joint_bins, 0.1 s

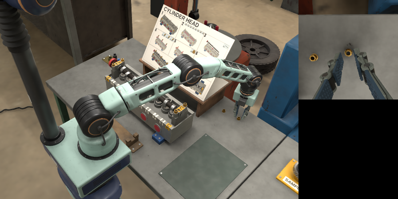R joints 12 76 -7 43 13 55 142, 724 -164 42, 13 4 -99, 29 -96 0, 26. Torso joints 427. Base. Camera -250 -600 1120, 46 53 -71, 75 -66 0

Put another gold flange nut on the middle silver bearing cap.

128 130 128 126 128 128 128 48 128 128 128 128
